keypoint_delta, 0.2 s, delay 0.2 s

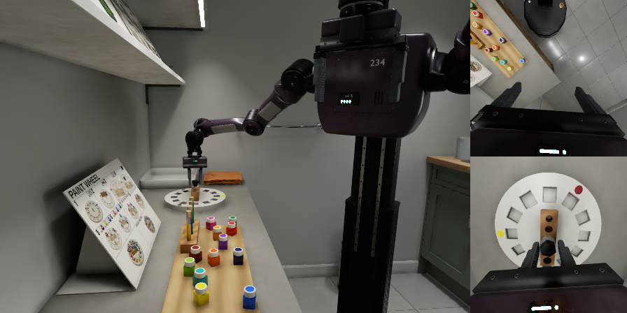R -188 372 1330, 0 100 0, -97 0 -23, 37. L 199 -16 493, 0 100 0, 78 0 -63, 110. Base. Camera 470, 0 18 98, 100 -1 0

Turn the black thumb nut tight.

R500500500468500540534500461 L500500500 B500500500
